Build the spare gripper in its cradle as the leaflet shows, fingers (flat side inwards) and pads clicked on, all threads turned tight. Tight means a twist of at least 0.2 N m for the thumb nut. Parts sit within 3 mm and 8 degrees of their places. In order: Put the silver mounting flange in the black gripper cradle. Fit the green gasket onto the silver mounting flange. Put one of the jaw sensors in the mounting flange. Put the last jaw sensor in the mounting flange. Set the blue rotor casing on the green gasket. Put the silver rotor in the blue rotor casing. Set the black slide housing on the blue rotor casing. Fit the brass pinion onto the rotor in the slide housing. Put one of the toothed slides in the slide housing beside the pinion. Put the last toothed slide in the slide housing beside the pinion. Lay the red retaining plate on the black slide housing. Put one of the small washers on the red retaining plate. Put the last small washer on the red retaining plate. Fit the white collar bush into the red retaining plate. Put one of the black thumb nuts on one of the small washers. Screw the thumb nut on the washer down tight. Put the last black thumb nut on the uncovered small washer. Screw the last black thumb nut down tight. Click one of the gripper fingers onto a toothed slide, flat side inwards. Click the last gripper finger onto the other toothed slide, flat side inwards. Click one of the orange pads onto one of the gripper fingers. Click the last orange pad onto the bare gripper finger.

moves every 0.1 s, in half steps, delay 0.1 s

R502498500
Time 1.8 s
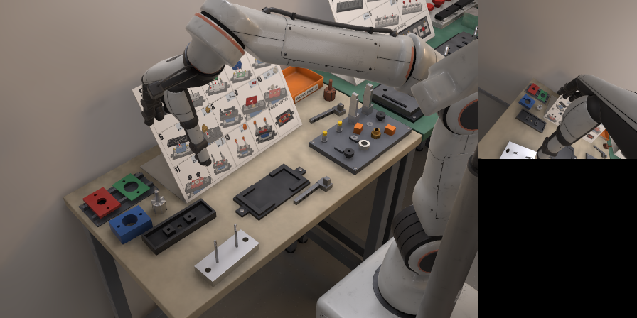C542 R465655443500600499435500576136t521485675i530648677m506649678r482650673l460647646e586629430

B495502500
B483507500
R504498499 B469514500
B460518500
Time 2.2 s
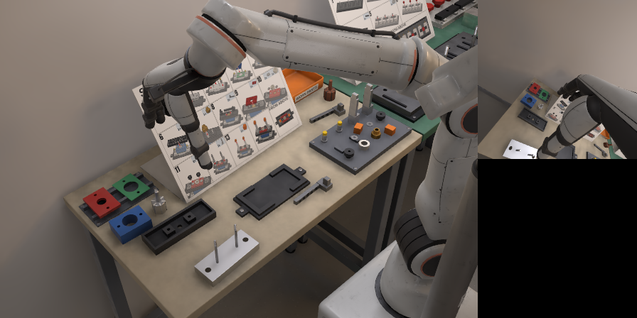C542 R466655438500600499435501576136t521485675i530649677m506649678r482650673l460647646e586629427

B459518500
B467514500
B480508500
hold
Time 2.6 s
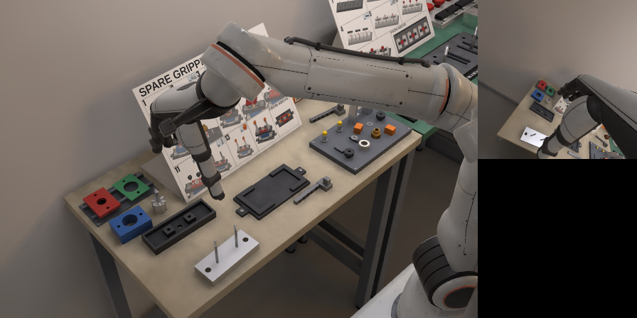C542 R471654421500600500435500576136t521484675i530648677m506649678r482650673l460647646e592629410

hold
hold
hold
hold
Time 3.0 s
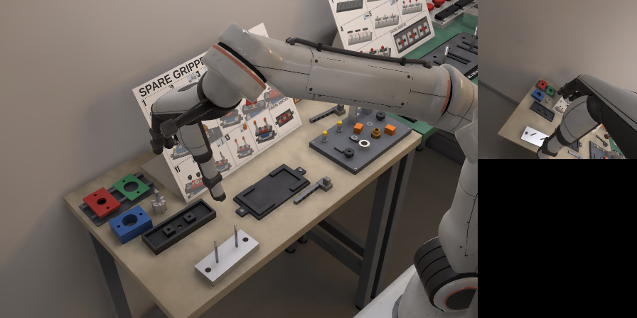C542 R471655421500600499435500576136t521484675i530648677m506649678r482650673l460647646e592629409

hold
hold
R505508503t500505501i500495501m500494500r500495500l500496502
R507520505t500511501i500489501m500489500r500489500l500492504
R509532508500498500500t500511501i500488501m500488500r500488500
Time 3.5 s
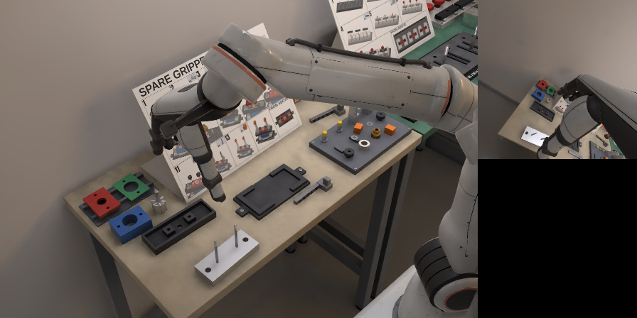C542 R472655421500600499435500576136t521486676i530647677m506648678r482649673l460646646e593629409

R510542510t500513500i500489500m500488500r500488500
R514556511500498500500t500512500i500489500m500488500r500488500l501497502
R518566514t500512500i500489500m500488500r500488500l501496502
R518570514500498502500t500513500i500489500m500488500r500488500
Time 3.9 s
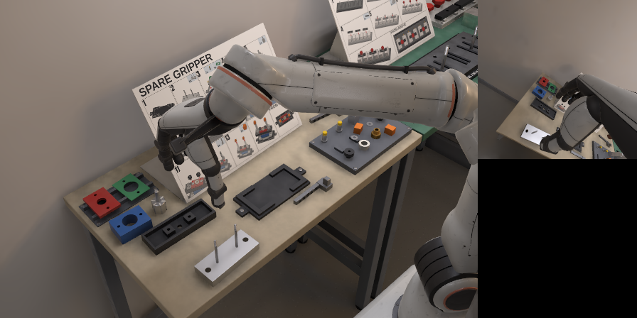C542 R473665423500600499434501575108t522502677i530631678m506632678r482632673l460639650e598629409

R517572516500496502500t500512500i500489500m500488500r500488500l500494503
R517572516t500511500i500489500m500488500r500488500l500493503
R518570514502498500500t500501500i500499500m500499500r500495500l500490503
R518572514t500512499i500495499m500497499r500496500l500488502
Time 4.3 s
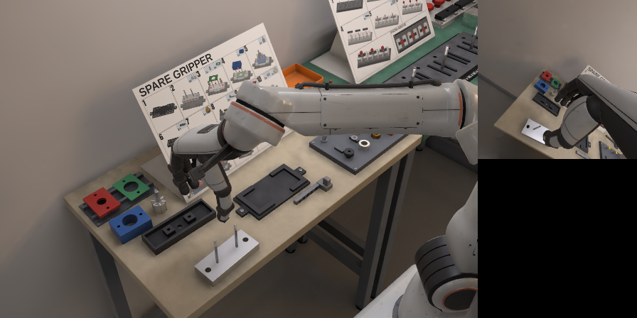C542 R477681426500600499432500573078t521517677i530617678m506616678r482617673l461631653e605629409

R517570516500498500500t500501500i500497500m500498500l500498501
R517572516500498500500t500499500i500499500m500499500l500496500
R518570514500498502500t500508499i500494500m500496500l500493499
R516568513502498502500t500500501i500499500m500499500l500500499
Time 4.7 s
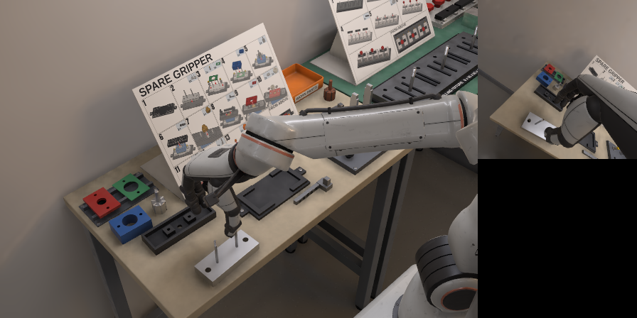C542 R480697429500600499431501572071t521521676i530613678m506614678r482613673l461624656e609630409

R516566513502498500500t500507500i500496500m500498500l500500499
R514560511500498500500t500495500i500502500l500498500
R511550508t500497500
R507540507
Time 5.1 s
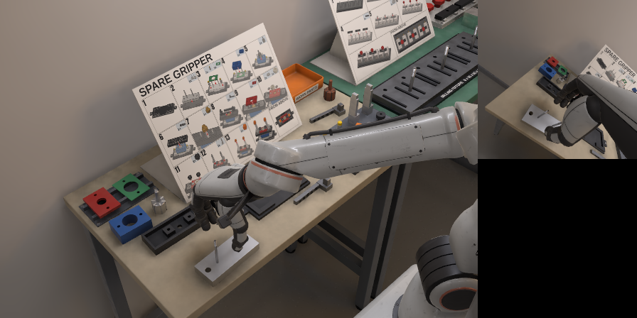C542 R483712431500600500429500571064t522525677i530610678m506612678r482613673l461619655e611630408

R505530505
R504522503
R502514500500498500500
R500506500
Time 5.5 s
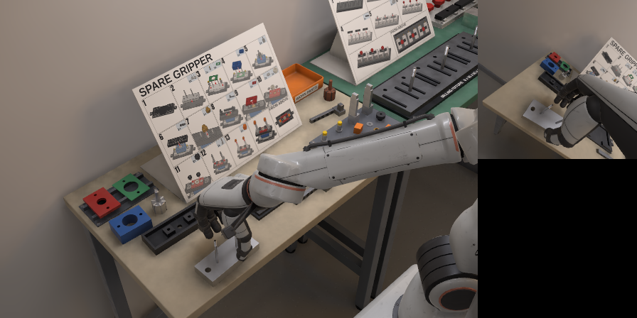C542 R484719432500600500429500571069t521521677i530612678m506612678r482613673l461616655e610630408

R502500500
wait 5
R502498502
hold
hold
R502506500
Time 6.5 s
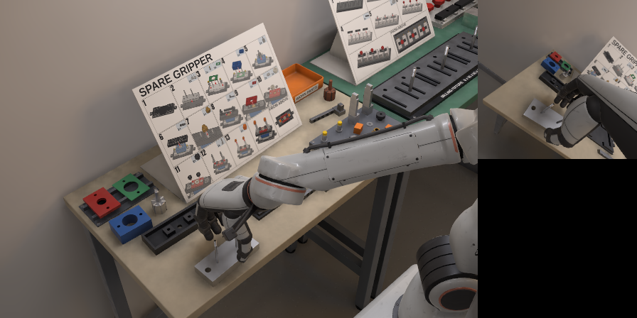C542 R484720432500600500429500570069t521521677i530612678m506612678r482613673l461616655e610630408

R502512500502502500500
R500520498502502502500
R500524498
R502524500
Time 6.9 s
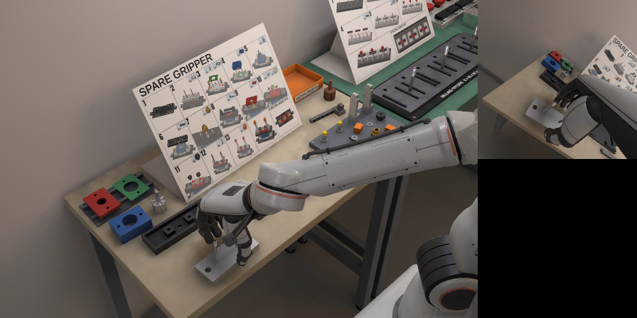C542 R483724432499600500429499571069t521521677i530612678m506612678r482613673l461616655e610630408

R502518500
R502514500
R502512500
R500508502
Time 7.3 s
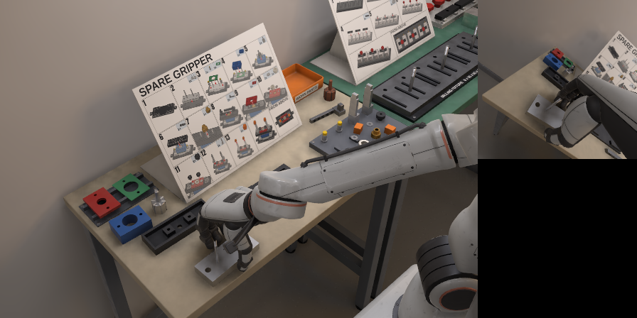C542 R483728432499600500429499571069t521521677i530612678m506612678r482613673l461616655e608630408

R500506502
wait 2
R502498500
hold
Rt500503500i500497500m500498500r500497500l500497500
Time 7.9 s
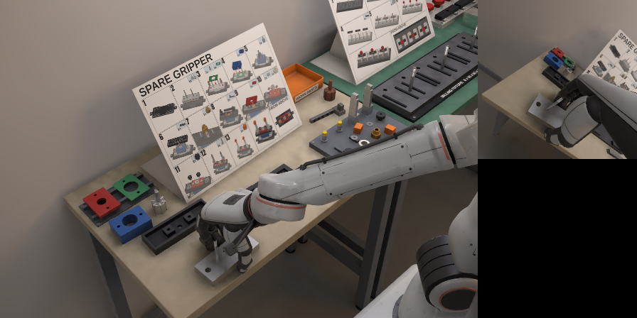C542 R483729432499600500430499571069t521521677i530612678m506612678r482613673l461616655e608630408

Rt500505500i500495500m500495500r500495500l500495500
Ri500495500r500495500
Rt500505500i500495500m500495500r500495500l500495500
Rt500504500i500495500m500495500r500495500l500495500
Rt500504500i500495500r500495500l500495500
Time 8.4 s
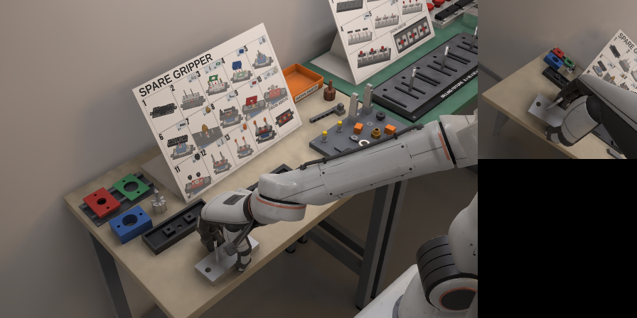C542 R483729432499600500430499571059t521526677i530606678m506607678r482607673l461611655e608630408

Rt500499500i500495500m500496500r500495500l500495500
Rt500505499i500498500m500499500r500495500l500495500
Rt501516497i500493499m500497499r500498500
Rt502527494i500489497m500496498r500497499
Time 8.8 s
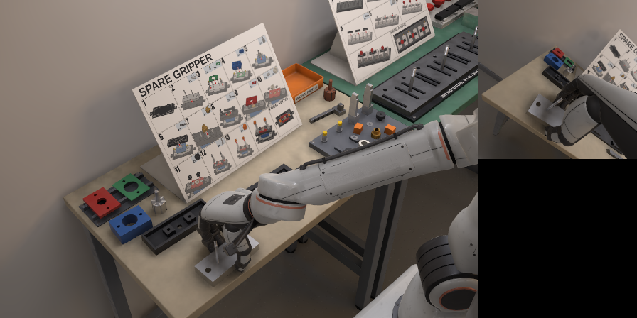C542 R483729432499600500429499571056t521526677i530602678m506603678r482603673l461605655e608630408

Rt502529493i500487497m500494498r500496499
Rt502529494i499485497m500492499l500498500
Rt501528494
Rm500492498
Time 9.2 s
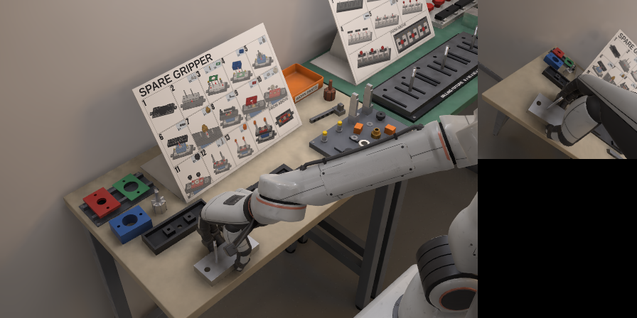C542 R483729432499600501429499571052t522529676i529603678m506603678r482602673l461601655e608630408

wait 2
R502492500
R502484500
R502472500
R500462500
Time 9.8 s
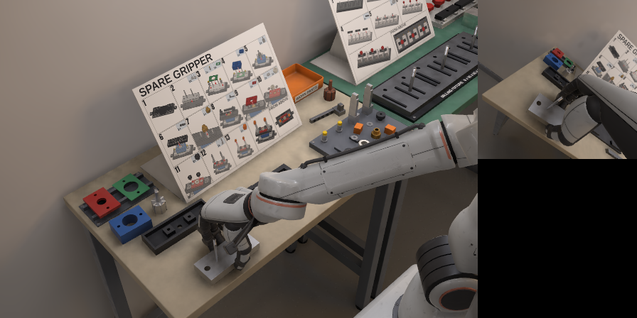C542 R483727432499600500429499571052t522529676i529603678m505603678r482602673l461600655e608630408

R500452500
R502452502t499528494
R502456502
R502466500
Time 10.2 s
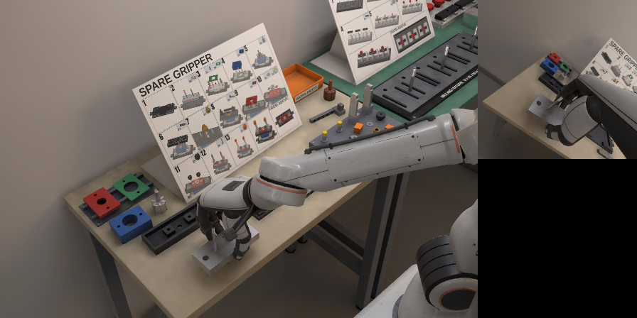C542 R483718432499600500430499571052t522529677i529603678m505603678r482602673l461600655e611630408

R500478500
hold
hold
hold
R508494512
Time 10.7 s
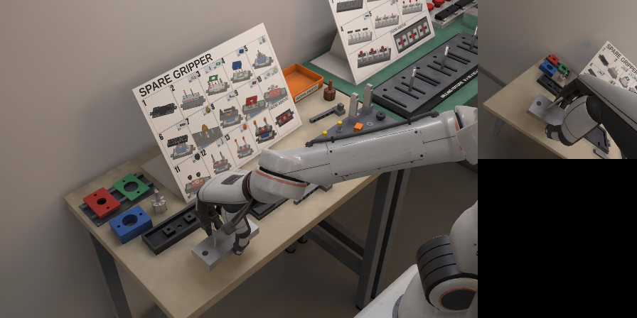C542 R483715432499600500429499571052t522529677i529603678m505603678r482602673l461600655e612630408

R515494525
R522492541
R530492555
R537490569
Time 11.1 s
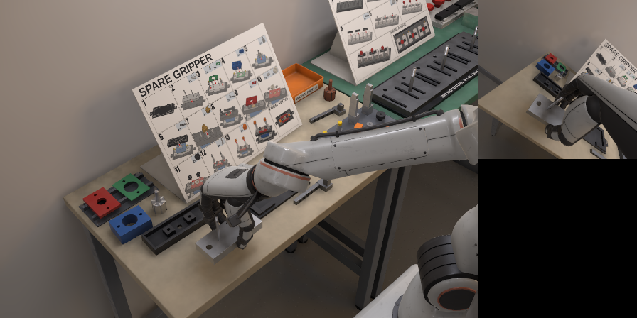C542 R486715437499600500429499571052t522529677i529603678m505603678r482602673l461600655e614631406

R545490582502502500500
R546490587
R548490589502502500500
R548488589t498528494
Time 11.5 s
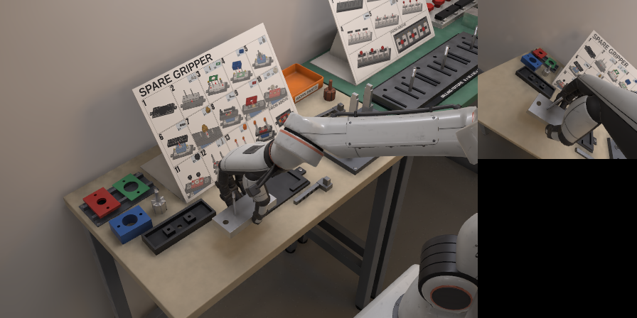C542 R495713453499600500430499571052t522529677i529603678m505603678r482602673l461600655e618632400

R548488587502502500500
R546492585
R542498578502502498500
R535516562
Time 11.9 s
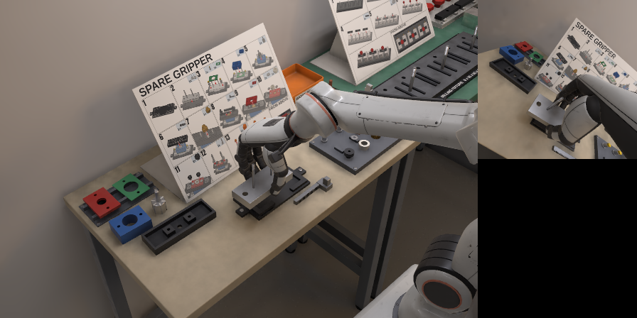C542 R505712472498600500430499571052t521529677i529602678m505603678r482602673l461600655e615633393

R526532546502502500500
R513540525
R506538509
R502528500
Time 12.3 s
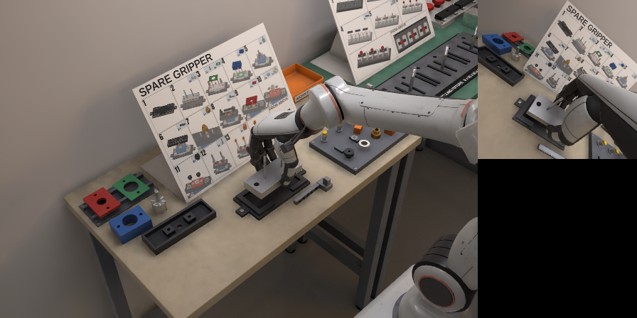C542 R510718483498600500431499572052t520529677i529602678m505603678r482602673l461600655e610632393

R502518498
hold
hold
R500496500
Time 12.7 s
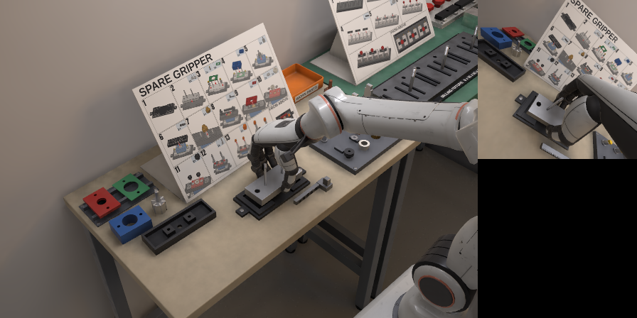C542 R510723483498600501431498572052t520529677i529602678m505603678r482602673l461600655e609631393

hold
hold
R498498500498502500500
R498500500
R496500497500502500500
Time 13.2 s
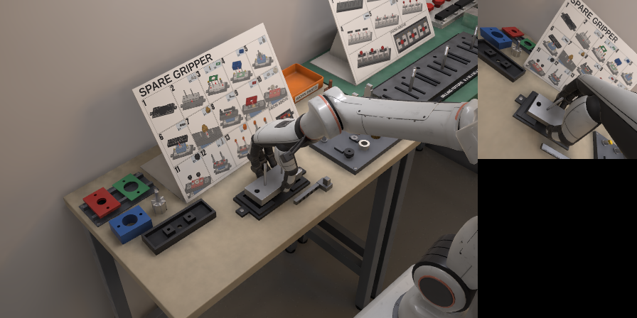C542 R510723483498600500431498573052t520529677i529602678m505603678r482602673l461600655e609631394

R498500498500504500500
R500502500
R500502500
R500502500
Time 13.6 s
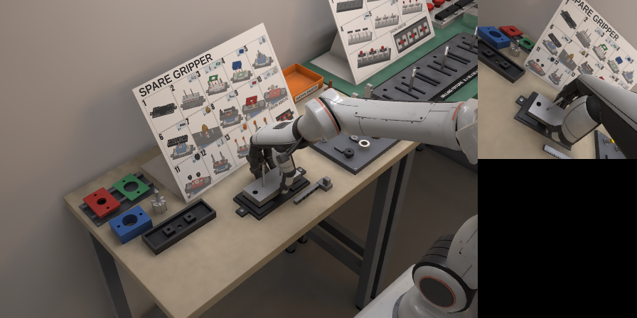C542 R509724483498600500433499574052t520529677i529602678m505603678r482602673l461600655e609631395

R502502500
R502502500
R502502500
R500502500
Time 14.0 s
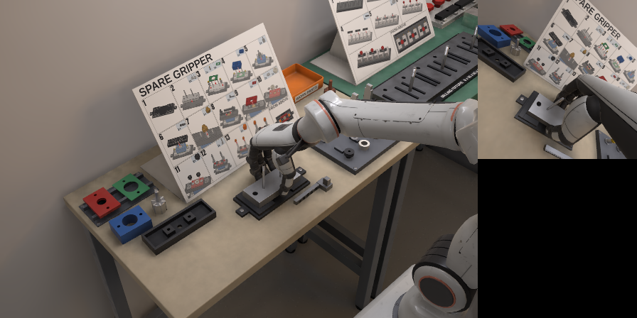C542 R509725483498600500433499574052t520529677i529602678m505603678r482603673l461600655e608631395

R500502500
R502502500t501528494i500485497
R502504500
R502504500500500500500
R502496500
